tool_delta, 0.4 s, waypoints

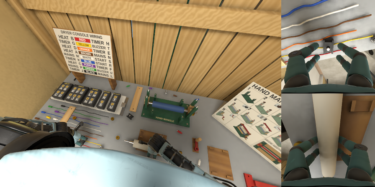R 78 782 81, 0 100 0, 24 -1 97, 42, tips 19 -29 130, 19 30 131, -19 30 131, -19 -29 131. L -406 767 134, 0 100 0, 87 0 -49, 46, tips 18 31 131, 19 -31 131, -19 -31 131, -19 31 131. Base. Camera 1617, 0 84 55, 100 0 0

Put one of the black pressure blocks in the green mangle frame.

R500500499500500500485t500525492i500461483m500461482r500538483 L500500527500500500501t500500500i500500500m500500500r500500500 B500500500
